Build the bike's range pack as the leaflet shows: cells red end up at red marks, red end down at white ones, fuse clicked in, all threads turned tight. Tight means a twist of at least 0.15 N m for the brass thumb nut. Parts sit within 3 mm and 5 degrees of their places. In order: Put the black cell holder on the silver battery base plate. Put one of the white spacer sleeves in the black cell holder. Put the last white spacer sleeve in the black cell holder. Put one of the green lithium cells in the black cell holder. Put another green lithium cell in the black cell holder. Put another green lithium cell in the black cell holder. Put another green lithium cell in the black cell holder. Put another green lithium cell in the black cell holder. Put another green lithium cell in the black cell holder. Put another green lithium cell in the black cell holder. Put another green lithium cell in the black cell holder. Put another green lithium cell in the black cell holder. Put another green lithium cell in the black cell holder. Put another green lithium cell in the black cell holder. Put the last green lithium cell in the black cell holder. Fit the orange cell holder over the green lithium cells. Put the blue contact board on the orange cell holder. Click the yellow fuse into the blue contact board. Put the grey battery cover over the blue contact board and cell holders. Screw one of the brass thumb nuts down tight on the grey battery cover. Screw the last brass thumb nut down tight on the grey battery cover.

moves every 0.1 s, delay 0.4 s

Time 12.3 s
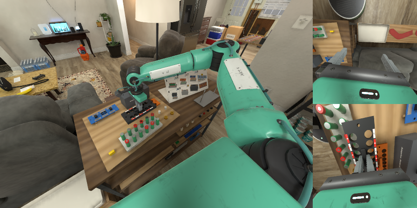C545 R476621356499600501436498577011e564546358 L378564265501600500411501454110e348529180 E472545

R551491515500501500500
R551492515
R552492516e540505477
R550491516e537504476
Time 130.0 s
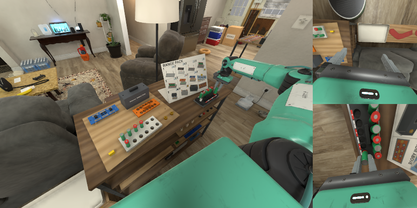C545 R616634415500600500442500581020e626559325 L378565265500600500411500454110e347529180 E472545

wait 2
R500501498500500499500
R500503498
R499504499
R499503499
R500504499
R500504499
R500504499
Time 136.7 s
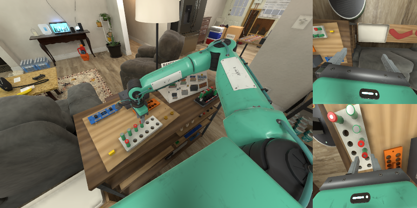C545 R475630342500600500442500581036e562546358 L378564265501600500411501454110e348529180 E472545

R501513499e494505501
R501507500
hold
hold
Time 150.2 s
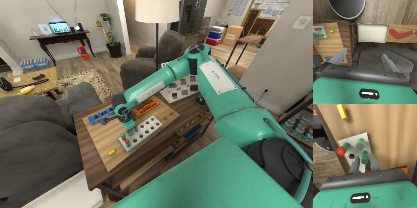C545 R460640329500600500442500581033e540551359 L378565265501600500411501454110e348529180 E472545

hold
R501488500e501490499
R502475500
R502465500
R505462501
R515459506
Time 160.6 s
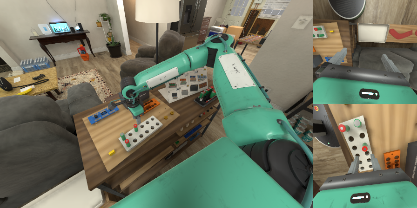C545 R469625336500600500442500581036e557542358 L378564265501600500411501454110e348529180 E472545

hold
hold
hold
R502500500
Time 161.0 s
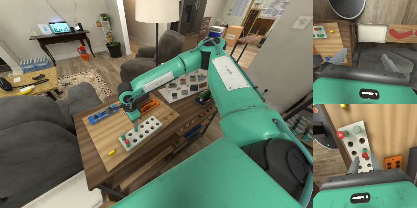C545 R467629335500600500442500582036e551544358 L378564265500600500411501454110e348529180 E472545

R503500501
hold
hold
R501500499
hold
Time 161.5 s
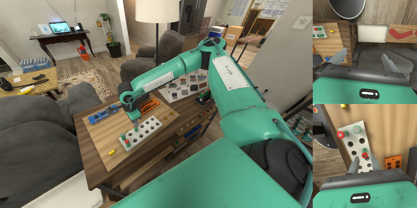C545 R467629335500600500442500582036e552545358 L378564265501600500411501454110e348529180 E472545

R502503499
R502509500
R502515500
R501516500
R501515500e495505501
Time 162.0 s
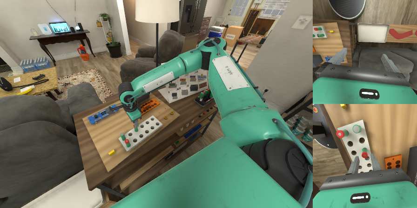C545 R467630335500600500442500582036e552545358 L378564265501600500411501454110e348529180 E472545

R502514500e496505501
R501510500
hold
hold
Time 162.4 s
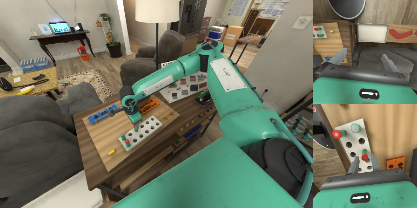C545 R467635335500600500442500581036e551548359 L378564265501600500411501454110e348529180 E472545

R502499499500500500474
hold
hold
hold
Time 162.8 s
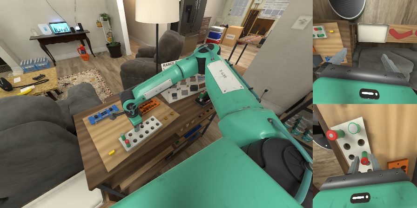C545 R467641335500600500442500581036e550550359 L378565265501600500411501454110e348529180 E472545

hold
hold
R501488500
R501475500
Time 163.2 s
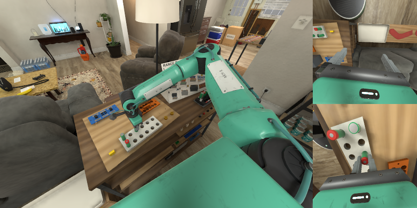C545 R468641335500600500442500581020e550550359 L378565265501600500411501454110e348529180 E472545

R503469500
R508469502
R522473508
R536479514e541489494
R545486518
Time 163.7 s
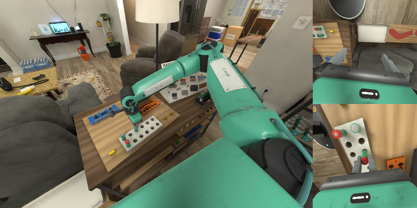C545 R468634335500600500442500582020e551548359 L378565265501600500411501454110e348529180 E472545

R548490519
R549492520
R549493520e552502483
R549493520
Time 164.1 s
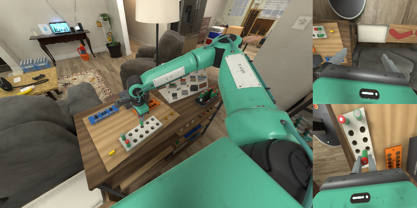C545 R479623340499600500442500581020e564542357 L378565265501600500411501454110e348529180 E472545

R549493520
R549493520
R549493520e544508474
R549493520
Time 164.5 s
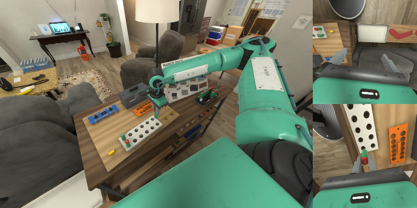C545 R500620349499600500442500581020e587542350 L378564265501600500411501454110e348529180 E472545

R549493520
R549493520
R549493520
R548493520
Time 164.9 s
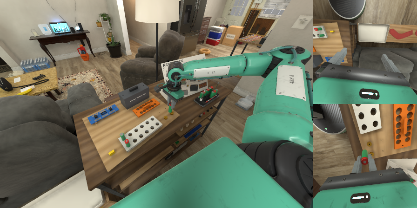C545 R521617357499600500442500581020e609546339 L378564265501600500411501454110e347529180 E472545

R548493520
R548493521
R548493522
R547493523
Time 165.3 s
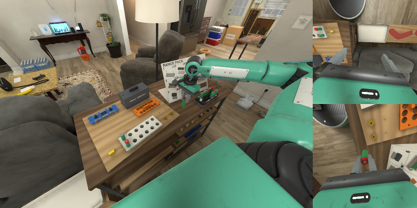C545 R543615366500600499442500582020e624553326 L378564265501600500411501454110e347529180 E472545

R545493526
R543494529
R542495531
R541495533
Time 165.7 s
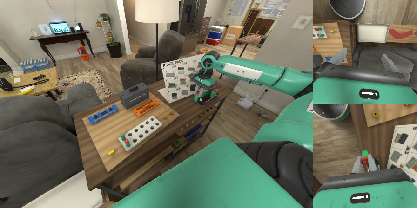C545 R564612375500600499442500582020e633559315 L378564265500600500411501454110e347529180 E472545

R539497534
R537505534
R533514532e492492511 Le500499501
R524527524
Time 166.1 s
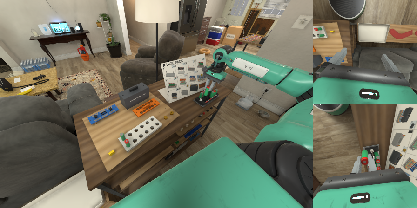C545 R584610388500600499442501582020e635561312 L378564265500600500411501454110e347529180 E472545

R515534516502500500500
R507535506
R501528502
R499523500
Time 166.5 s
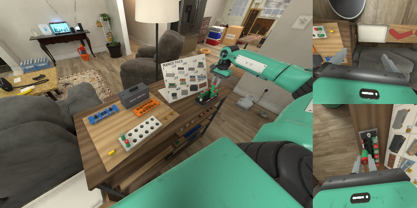C545 R599615402500600499442501582020e633560315 L378565265500600500411500454110e347529180 E472545

R499519499
R499510499
hold
hold
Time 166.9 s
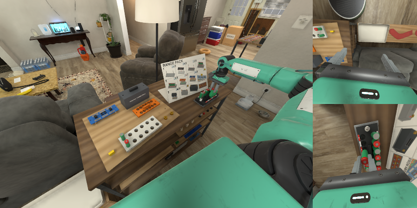C545 R603630405500600500442500582020e631560318 L378564265500600500411500454110e347529180 E472545

R500498498
hold
R499499498
R498498498
hold
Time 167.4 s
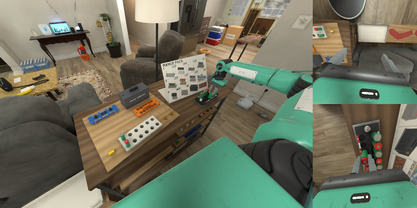C545 R602634405500600500442500582020e631560318 L378565265500600500411500454110e347529180 E472545

R499498498
hold
hold
R500499499
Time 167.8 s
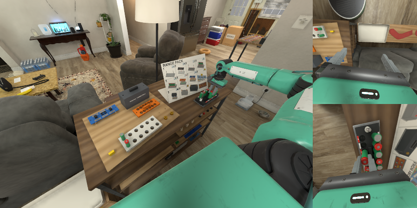C545 R602634405500600500442500581020e631560318 L378565265500600500411500454110e347529180 E472545

R500501499
R500503499500500501500
R500504499
R500504499500500500500
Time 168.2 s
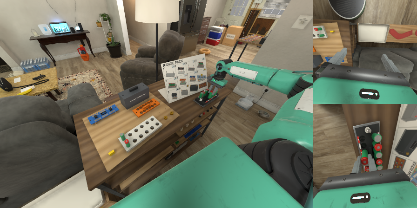C545 R602634405500600500442500582020e631560318 L378565265500600500411500454110e347529180 E472545

R499504499
R499504499
R500504499
R500504499
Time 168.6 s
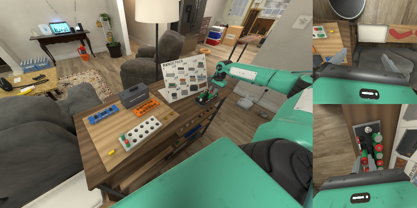C545 R602636405499600500442500582020e631561318 L378565265500600500411500454110e347529180 E472545

R500504499
R500504499
R500503498
hold
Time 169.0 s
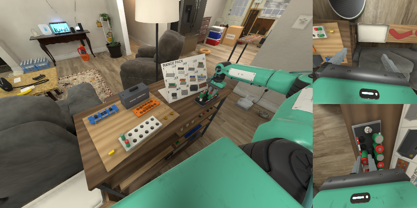C545 R602638405499600500442500582020e631561319 L378565265500600500411500454110e347529180 E472545

hold
R500499499500500500500
hold
hold
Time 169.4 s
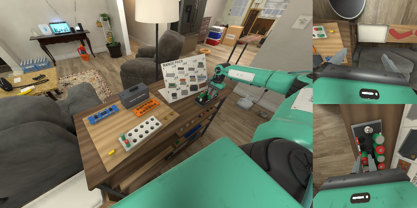C545 R602640405500600500442500582020e630561320 L378565265500600500411500454110e347529180 E472545

hold
hold
R500499499500500500510
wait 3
R500493499
R500483498
R498471498
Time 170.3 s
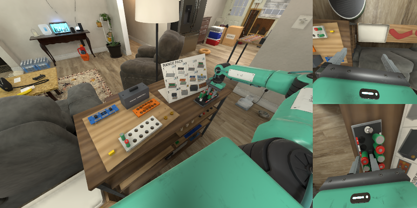C545 R602640405499600500442500582030e630561319 L378565265500600500411500454110e347529180 E472545

R496461497
R490456493
R480458487
R469467481
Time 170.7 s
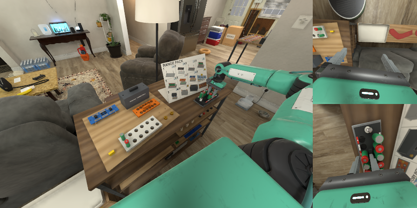C545 R602637405499600500442500582030e631561319 L378565265500600500411500454110e347529180 E472545

R461482477
R455493474
R454499473
R454501472
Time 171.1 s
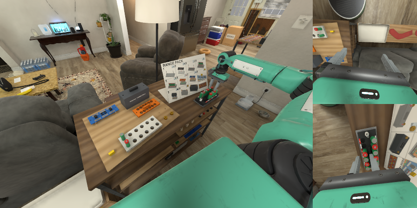C545 R599621403499600500442499582030e633560316 L378564265500600500411500454110e347529180 E472545

R454503472e492493509
R454503472499500500503
R453501473
R454502473
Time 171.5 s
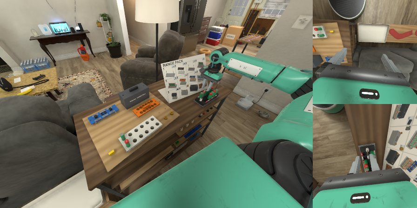C545 R579615392500600501442499582030e633560316 L378565265500600500411500454110e347529180 E472545

R454502473
R454502473e480488521
R454502473
R455502473
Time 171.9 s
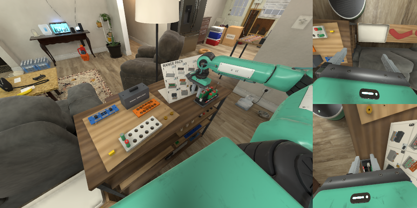C545 R558616381500600500442500582033e629558321 L378565265500600500411500454110e347529180 E472545

R455502473
R454502473e466487526
R455502473
R455502473
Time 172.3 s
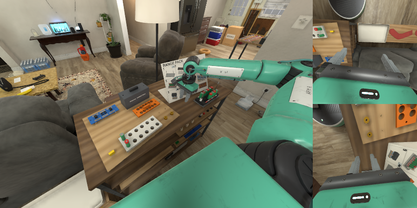C545 R537617369500600500442500582033e621553330 L378565265500600500411500454110e347529180 E472545

R454502473
R455502473e452491523
R455502473e451489520
R455502473
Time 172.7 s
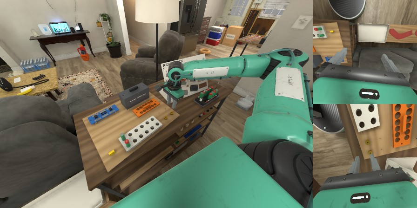C545 R517619358500600500442500582033e607548341 L378565265500600500411500454110e348529180 E472545

R455502473500500500500
R455502474
R455502474
R456502474e445497506
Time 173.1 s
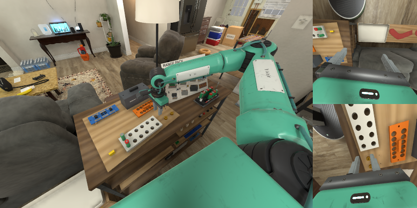C545 R497620347500600500442500582033e587544351 L378565265500600500411500454110e348529180 E472545

R456502473e445498503
R457504474500500501503e447501500
R459509476
R467514481
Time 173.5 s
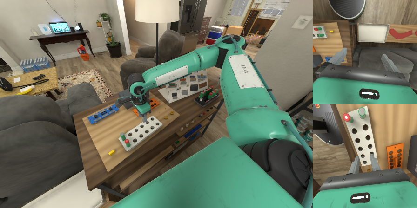C545 R476621335500600500442500582033e563542357 L378564265500600500411501454110e348529180 E472545

R481518488
R493515495
R499507498
hold
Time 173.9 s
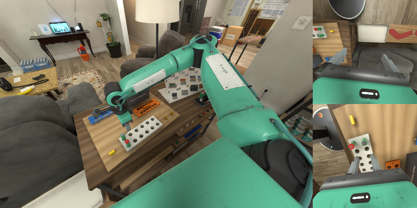C545 R457624324500600500442500582036e540543357 L378565265501600500411501454110e348529180 E472545

hold
hold
hold
hold
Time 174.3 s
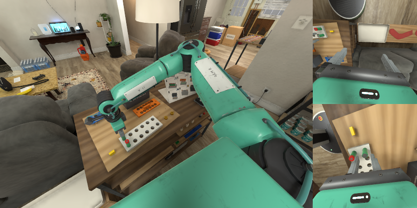C545 R451630321500600500442500582036e532546357 L378565265501600500411501454110e348529180 E472545

R503499501
R503500502
hold
hold
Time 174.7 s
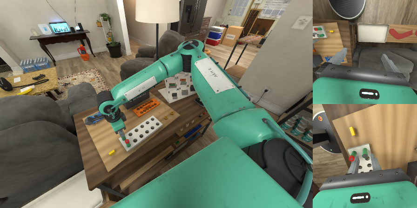C545 R451630321500600500442500582036e532547357 L378565265501600500411501454110e348529180 E472545

R501499499
hold
R502504499
R502512500
R502516500
R501515500
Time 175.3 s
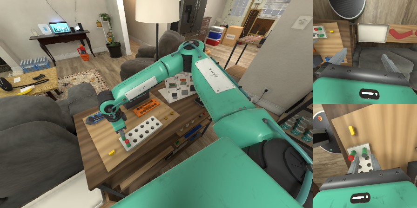C545 R451630322500600500442500582036e533547357 L378565265501600500411501454110e348529180 E472545

R501514499
R501514499
R501509500
R502503500
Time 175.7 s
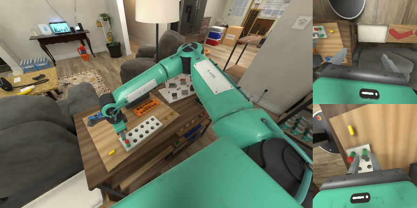C545 R452634322500600500442500582036e532549357 L378565265501600500411501454110e348529180 E472545

hold
R501499499500500500474
hold
hold
